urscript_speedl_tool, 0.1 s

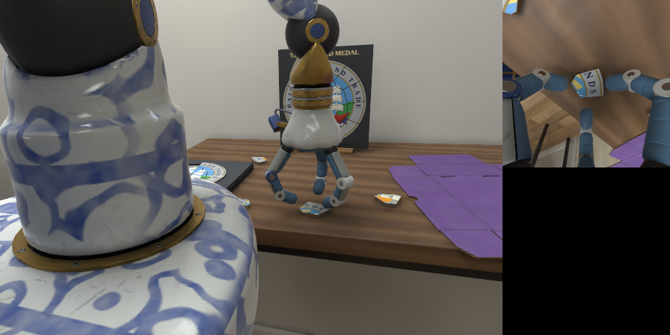R 87 224 521, 1 100 -1, 100 0 8, 50, tips 0 -32 134, 29 17 134, -29 16 134. Base. Camera 246, -1 30 95, 100 5 0

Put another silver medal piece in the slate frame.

speedl(in_tool([0.004, 0.004, 0.041, 0.01, 0.00, 0.08]), a=5)
rq_move(166)
set_thumb([0.000, 0.000, 0.000])
set_index([0.000, 0.000, 0.000])
set_middle([0.000, 0.000, 0.000])
set_base([0.000, 0.000, 0.00])
